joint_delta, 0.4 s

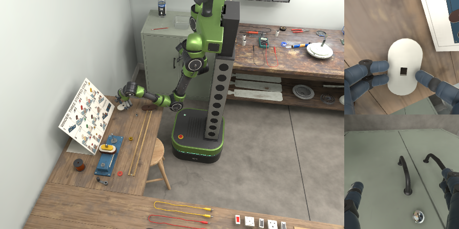R joints 53 -16 109 -38 -94 -52, 216 -531 598, 17 -37 -91, 98 12 13, 126, tips 0 -75 146, 12 74 147, -12 74 147. L joints 20 11 118 31 -91 141, 546 329 811, 14 1 -99, 87 -48 11, 38, tips 0 29 129, 12 -26 130, -12 -26 131. Torso joints 458. Base. Camera -20 1511 2175, 12 -64 -76, -99 -17 -1

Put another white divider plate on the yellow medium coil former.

Ri500500500m500500500 L589476525651447132485t500492497i500506498m500506498 B500500500
